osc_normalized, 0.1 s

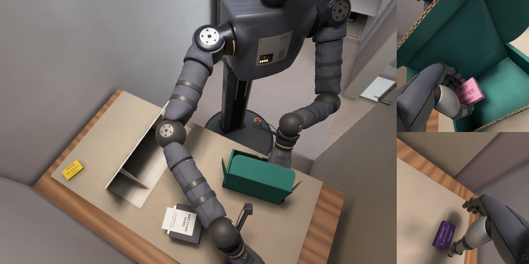R 717 -317 950, 7 -8 -99, 84 54 1, 94, tips 15 -7 124, 21 101 125, 4 101 126, -13 102 122, -27 99 105. L 471 -126 947, 2 2 -100, -81 59 0, 46, tips 15 -15 124, 21 -75 125, 4 -76 125, -12 -76 122, -28 -72 109. Base. Camera 655 -402 1782, -46 8 -89, 29 95 -7

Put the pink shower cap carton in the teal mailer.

[0.011, -0.031, -0.077, -0.012, 0.001, 0.040, -0.94, 0.000, 0.000, 0.000, 0.000, 0.000, 0.000, 0.000, 0.000, 0.000, 0.000, 0.000, 0.000, 0.000, 0.000, 0.000, 0.000, 0.000, 0.000, 0.000, 0.000, 0.000, 0.36, 0.000, 0.000, 0.000, 0.000, 0.000, 0.000, 0.000, 0.000, 0.000, 0.000, 0.000, 0.000, 0.000, 0.000, 0.000, 0.000, 0.000, 0.000]
